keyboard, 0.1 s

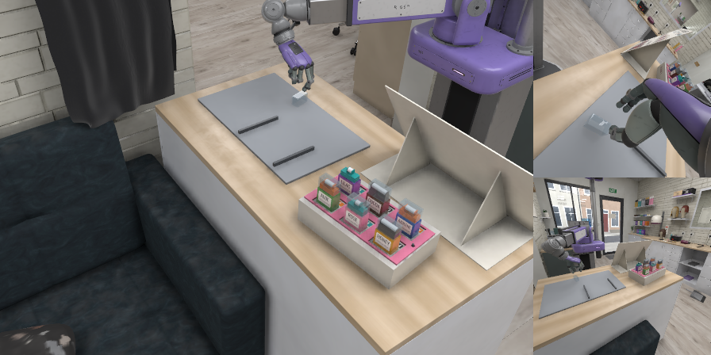R 111 897 1477, 0 100 -2, 69 -1 -72, 36, tips 15 22 122, 24 72 123, 6 73 123, -8 31 78, -18 32 70. Base. Camera 1869, 1 65 76, 100 -1 0

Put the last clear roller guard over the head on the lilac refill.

> d1 f6 w4 q1
